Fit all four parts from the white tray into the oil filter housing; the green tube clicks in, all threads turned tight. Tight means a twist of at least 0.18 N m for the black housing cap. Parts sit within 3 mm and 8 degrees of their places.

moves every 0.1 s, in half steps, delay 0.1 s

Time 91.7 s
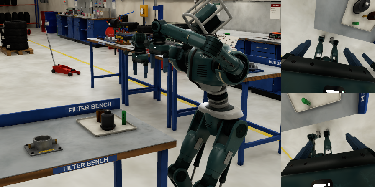C514 R500614798500600499451501587110e498572873 L522594728500600500451500587110e579558683

hold
B501501503
B503505511
B505509521
B507514532
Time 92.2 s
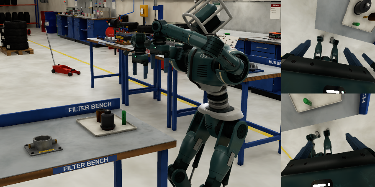C514 R500614795500600499449501586110e497572871 L523593726500600500449500586110e580558682

B509519543
B512523552
B514527560
B515530567
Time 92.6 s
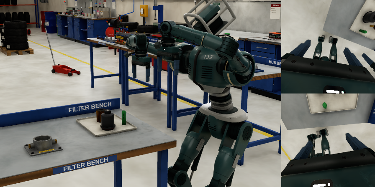C514 R501614772500600499438501579110e489572849 L534594706500600500438500579110e594558671

B515533573
B516534578
B517535580
B517536582
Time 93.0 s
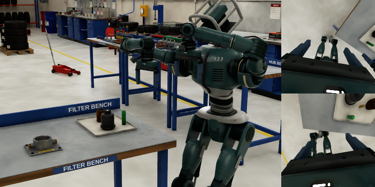C514 R510614734500600499423501563110e482572809 L556594678500600501423500563110e621558657

B517536581
B517536580
B516534576
B515532571
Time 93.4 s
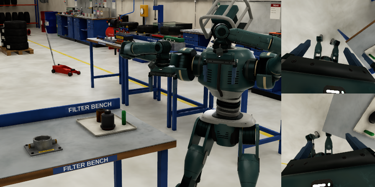C514 R529614697500600499410501543110e484572763 L587594653500600501410500543110e656558649

B514529565
B512525557
B511521550
B509517540
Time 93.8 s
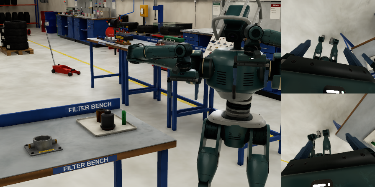C514 R547614674500600500404500528110e494572726 L612594640500600501404499528110e684558648

B507513530
B504509519
hold
B504501499
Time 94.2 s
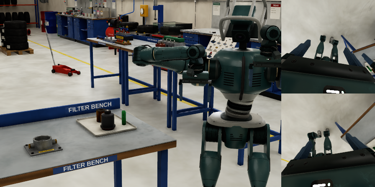C514 R560614662500600499402500518110e501572709 L628594635500600501402499518110e698558649

B510500491
B517501484
B525502476
B532502470
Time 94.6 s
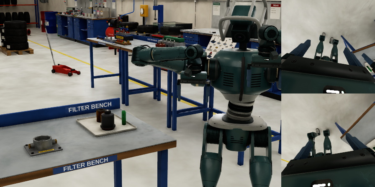C514 R557614661500600499402501520110e500572708 L625593632500600500402500520110e696558644

B539502464
B545503458
B551503452
B556503447
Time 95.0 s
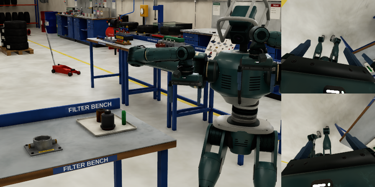C514 R547614653500600499405501530110e495572706 L611593617500600500405500530110e684558622

B561502442
B564502439
B568502436
B571502433
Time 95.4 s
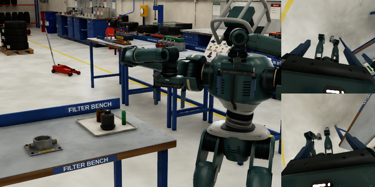C514 R530614643500600499411501546110e487572704 L587594597500600501411500546110e659558590

B572502431
B574502430
B574502431
B574502430
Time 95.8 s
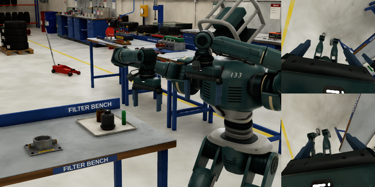C514 R503614634500600499424501565110e477572703 L548594576500600501424500565110e622558557

B572502431
B570502433
B567502436
B564502439
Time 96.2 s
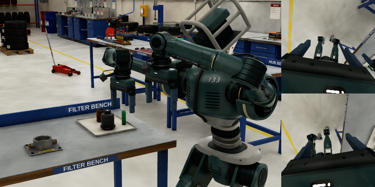C514 R479614631500600499438501579110e467572705 L511594566500600501438500579110e579558532

B560502443
B556502448
B550503453
B543503459
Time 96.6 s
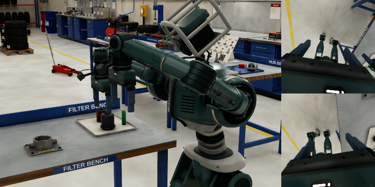C514 R458614633500600499452501588110e458572707 L480594563500600501452500588110e540558518

B537502465
B531502471
B523502478
B515501485
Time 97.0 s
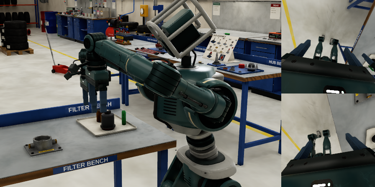C514 R447614635500600499460501592110e453572709 L462594563500600500460500592110e514558512

B508500492
hold
hold
hold
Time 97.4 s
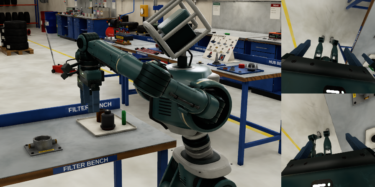C514 R444614636500600499463501593110e452572710 L457594564500600500463500593110e507558512

hold
hold
R502504520500506500500
R506510543500514500460
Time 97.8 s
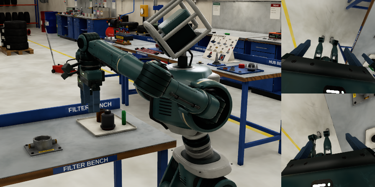C514 R444614636500600499463501593110e452572710 L457594564500600500463500593110e507558512

R508516571500522500460
R508520589500526500460
R509522598500530500460
R512522603502532499460
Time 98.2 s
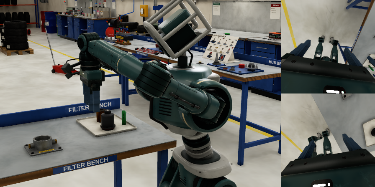C514 R445618652499600499479501598087e460578722 L457594564500600501463500593110e507558512

R512522603502532499460
R510522604502532499463
R510522604502532499500
R512524603502532499500
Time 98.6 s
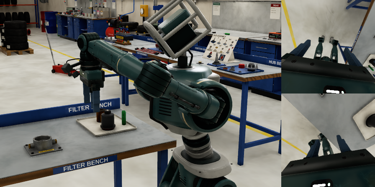C514 R447622671500600499500501600055e478589737 L457594564500600501463500593110e507558512

R511524602500532500500e593554528
R510524604500532500500e593540519
R510524604502532499500e597520517
R512522603502532499500e590494509
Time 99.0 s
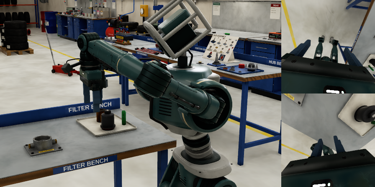C514 R449627693500600499523501597036e499600744 L457594564500600501463500593110e507558512

R511522602503532501500e588480506
R510522604503532501500e583464502
R510522604503532501500e572458499
R510522604502534499500e558470497
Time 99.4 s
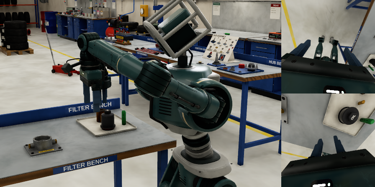C514 R452633718500600500548500587036e518596745 L457593564500600500463500593110e507557511

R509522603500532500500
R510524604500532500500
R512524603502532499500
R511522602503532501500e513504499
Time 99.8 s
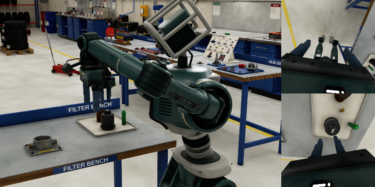C514 R454638740500600499568501573036e527592744 L457594564500600501463500593110e507558512

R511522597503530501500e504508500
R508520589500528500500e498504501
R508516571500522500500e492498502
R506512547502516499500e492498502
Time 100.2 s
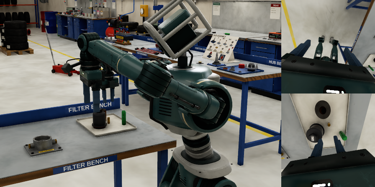C514 R455642758500600500581500559036e529593744 L457594564500600501463500593110e507558512

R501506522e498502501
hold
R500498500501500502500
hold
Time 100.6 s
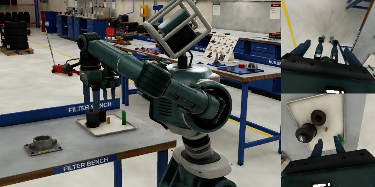C514 R456643765500600500585500553036e528593744 L457594564500600501463500593110e507558512

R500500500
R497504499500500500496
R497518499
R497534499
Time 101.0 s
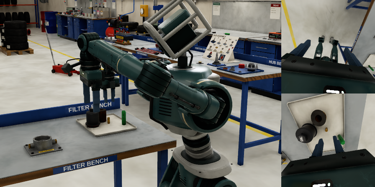C514 R456643765500600500585500553032e528593744 L457594564500600500463500593110e507558512

R493558499
R491574500
R491580500e485518502
R496576500e489520501
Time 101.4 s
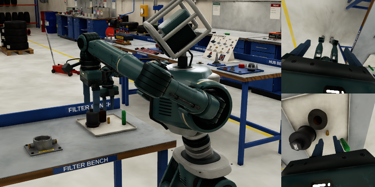C514 R454657765500600500585500553032e527594744 L457594564500600500463500593110e507558512

R497558499e489512501
R500538500e496508500
R499518498
hold
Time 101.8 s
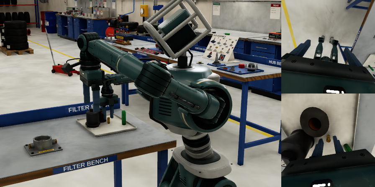C514 R454668765500600500585500553032e524597744 L457593564500600500463500593110e507558512

R500500500
R500498500500500500468
hold
R500500500
hold
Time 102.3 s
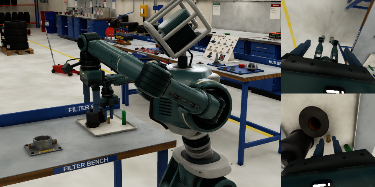C514 R454668764500600500585500553023e524597744 L457594564500600500463500593110e507558512

hold
hold
hold
hold
R500478500
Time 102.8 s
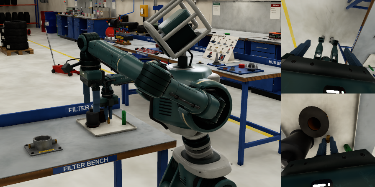C514 R454668764500600500585500553012e524597744 L457594564500600500463500593110e507558512

R500454500
R500426500
R496406497e504488500
R482404480e492490502
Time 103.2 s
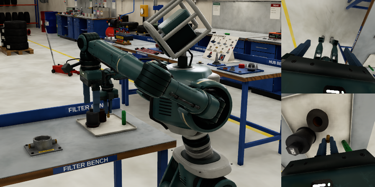C514 R454656764500600500585500553012e526595744 L457594564500600500463500593110e507558512

R467416461e475490505
R449442437e460492506
R437468423e446496505
R430490415e437498503
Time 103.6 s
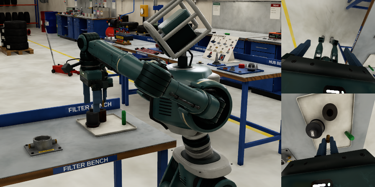C514 R446641755500600500585500553012e522593745 L457594564500600500463500593110e507558512

R430500415e432500501
R429506414
R430510415
R430510415
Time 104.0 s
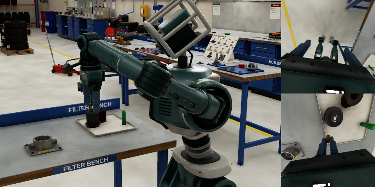C514 R433641739500600500585500553012e507592745 L457594564500600500463500593110e507558512

R430510415
R429508414
R430510415
R433510416
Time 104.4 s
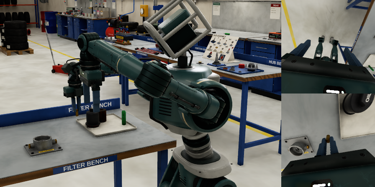C514 R418643720501600500585500553012e490592742 L457594564500600500463500593110e507558512

R430510415
R430508415501500502500
R429510414
R432510414e422500443
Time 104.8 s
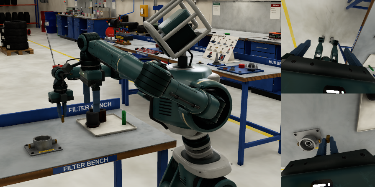C514 R402645700501600500585500553012e472593733 L457594564500600500463500593110e507558512

R432512414e423498435
R435516420e430498432
R439522428e439504431
R457526448e460508449
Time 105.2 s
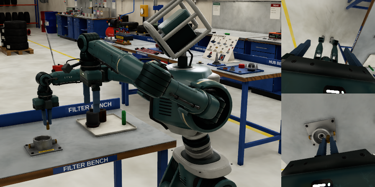C514 R387648682501600500585499553012e455593719 L457594564500600500463500593110e507558512

R476526470
R490516490
R496506497
hold
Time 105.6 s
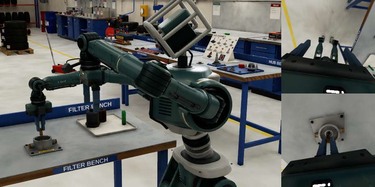C514 R382653677500600500585500553012e449595711 L457594564500600500463500593110e507558512

hold
R503516501
R505532502
R505538502
